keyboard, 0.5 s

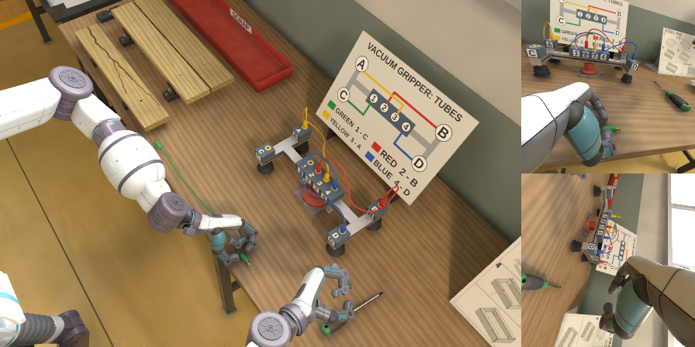R 208 1035 372, 91 40 3, 1 -9 100, 9, tips 24 37 133, 26 80 136, 9 54 92. L -47 1216 550, 42 75 -51, -76 -3 -65, 9, tips 24 -37 133, 26 -80 135, 9 -54 92. Camera 1229, 0 83 56, 100 0 0

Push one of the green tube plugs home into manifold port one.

R> x1 L> d3 f18 s4
